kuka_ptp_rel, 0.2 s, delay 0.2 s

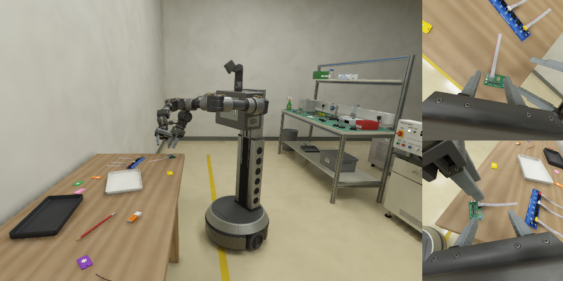R joints 83 32 -96 89 -28 5 -128, 645 -52 72, 30 74 -60, 93 -8 36, 68. L joints 96 5 -97 86 -78 -21 -11, 624 33 86, 47 -1 -88, -2 -100 0, 50. Torso joints 700. Base. Camera 1234 1374 513, -55 -80 -26, -83 56 2

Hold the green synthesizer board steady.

R: PTP_REL {A1 0.04, A2 -0.01, A3 0.01, A4 -0.11, A5 -0.04, A6 0.13, A7 0.01}
L: PTP_REL {A1 0.60, A2 -0.26, A3 -1.34, A4 -0.34, A5 1.18, A6 0.86, A7 0.03}
